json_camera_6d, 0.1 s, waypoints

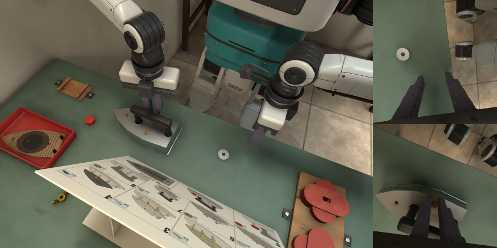R -90 -28 629, -4 55 83, 98 17 -6, 16. L 189 29 606, -4 52 85, 41 -77 49, 46. Base. Camera 580, 4 -52 -86
{"right": {"position": [-0.090, -0.028, 0.629], "rotation": [0.178, -0.816, 0.550, 0.983, 0.172, -0.063], "gripper": 0.016}, "left": {"position": [0.189, 0.029, 0.606], "rotation": [-0.912, -0.367, 0.183, 0.408, -0.773, 0.486], "gripper": 0.046}, "base": [0.000, 0.000, 0.000]}

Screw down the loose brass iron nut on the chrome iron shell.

{"right": {"position": [-0.091, -0.028, 0.630], "rotation": [-0.018, -0.834, 0.551, 0.999, 0.007, 0.044], "gripper": 0.007}, "left": {"position": [0.188, 0.030, 0.606], "rotation": [-0.912, -0.372, 0.174, 0.407, -0.767, 0.495], "gripper": 0.046}, "base": [0.000, 0.000, 0.000]}
